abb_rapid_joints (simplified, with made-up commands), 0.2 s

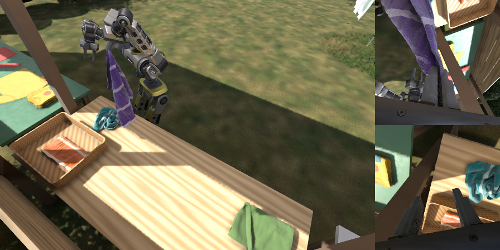R joints 124 43 -80 118 110 -103 30, 357 -145 1181, 31 -1 -95, -70 67 -24, 47. L joints 163 49 -105 59 140 -115 -64, 327 304 1445, 35 -51 -78, 91 -3 42, 3. Torso joints 404. Base. Camera 594 1273 1936, -43 -50 -75, -79 61 6
T_ROB_R: MoveAbsJ [124.1,43.3,-80.2,117.8,110.0,-103.0,29.6], v10, fine, tool0;
T_ROB_R: g_MoveTo 46.5;
T_ROB_L: MoveAbsJ [163.4,49.3,-105.1,59.1,140.0,-115.1,-63.6], v10, fine, tool0;
T_ROB_L: g_MoveTo 3.0;
Set_torso [404.4];
Set_base [0.0,0.0,0.0];

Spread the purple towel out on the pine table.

T_ROB_L: MoveAbsJ [163.3,49.6,-104.9,59.3,140.3,-114.8,-63.8], v300, fine, tool0;
T_ROB_L: g_MoveTo 3.9;
Set_base [-13.2,0.4,-6.8];
